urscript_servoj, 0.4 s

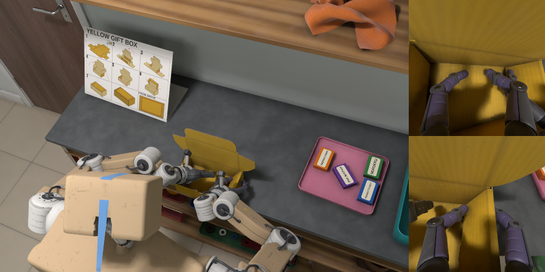R joints 47 13 -72 106 -45 -98 -159, 459 -86 31, 79 -8 -61, 1 -99 14, 32, tips 0 -24 146, 0 24 146. L joints 53 17 -66 104 -58 -62 -128, 457 25 26, 60 -33 -73, 0 -92 40, 33, tips 0 25 146, 0 -24 146. Torso joints 414. Base. Camera -177 -414 1397, 47 31 -83, 40 -91 -11
servoj([0.8231, 0.2243, -1.2570, 1.8422, -0.7889, -1.7027, -2.7757]) # right
rq_move(191) # right
set_thumb([0.000, -0.024, 0.146]) # right
set_index([0.000, 0.024, 0.146]) # right
servoj([0.9253, 0.2925, -1.1529, 1.8156, -1.0094, -1.0807, -2.2384]) # left
rq_move(189) # left
set_thumb([0.000, 0.025, 0.146]) # left
set_index([0.000, -0.024, 0.146]) # left
set_torso([0.414])
set_base([0.000, 0.000, 0.0000])

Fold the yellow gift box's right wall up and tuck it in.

servoj([0.8225, 0.2267, -1.2536, 1.8362, -0.7881, -1.6899, -2.7750]) # right
rq_move(200) # right
set_thumb([0.000, -0.021, 0.144]) # right
set_index([0.000, 0.015, 0.143]) # right
servoj([0.9200, 0.3063, -1.1727, 1.8057, -0.9624, -1.0647, -2.2682]) # left
rq_move(123) # left
set_index([0.000, -0.056, 0.149]) # left
set_base([0.000, 0.000, -0.0002])
